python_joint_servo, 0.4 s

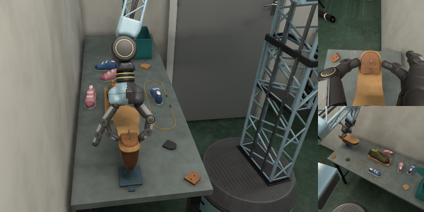R joints 7 81 33 79 4 18 3, 797 326 190, 9 55 -83, 99 -17 -1, 57, tips 0 -42 167, 30 103 172, 0 39 166, -30 102 173. Torso joints 870. Camera 965 1056 818, -28 -78 -56, -95 32 4
arm.servo_j([0.126, 1.417, 0.570, 1.378, 0.068, 0.306, 0.060])
arm.gripper.move(0.057)
arm.move_thumb(0.000, -0.042, 0.167)
arm.move_index(0.030, 0.103, 0.172)
arm.move_middle(0.000, 0.039, 0.166)
arm.move_ring(-0.030, 0.102, 0.173)
torso.move(0.870)

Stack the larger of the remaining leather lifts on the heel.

arm.servo_j([0.127, 1.405, 0.570, 1.388, 0.070, 0.306, 0.064])
arm.gripper.move(0.051)
arm.move_thumb(0.000, -0.037, 0.160)
arm.move_index(0.030, 0.125, 0.157)
arm.move_middle(0.000, 0.036, 0.167)
arm.move_ring(-0.030, 0.124, 0.158)
